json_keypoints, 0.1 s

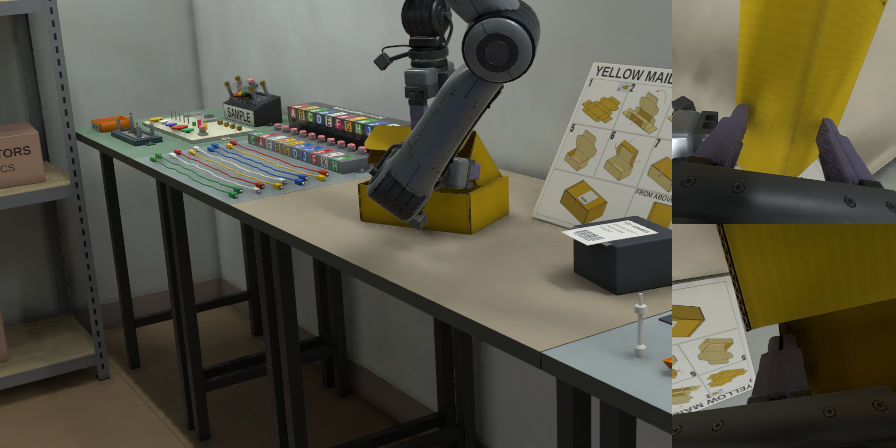R 422 -114 926, 97 10 -23, -9 99 4, 2. L 419 -37 986, 4 1 -100, 99 13 4, 71. Base. Camera -969 -1135 1327, 69 67 -27, 68 -73 -7
{"right": {"points": [306.1, -126.5, 953.2, 423.3, -125.2, 925.5, 421.3, -103.3, 926.5]}, "left": {"points": [414.3, -38.5, 1106.3, 463.7, -31.5, 988.1, 373.6, -43.2, 984.7]}, "base": [0.0, 0.0, 0.000]}

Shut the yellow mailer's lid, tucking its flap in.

{"right": {"points": [306.3, -127.4, 953.2, 424.5, -136.6, 925.0, 420.5, -93.8, 926.9]}, "left": {"points": [413.9, -37.3, 1099.2, 464.4, -31.2, 981.4, 374.4, -43.0, 977.2]}}
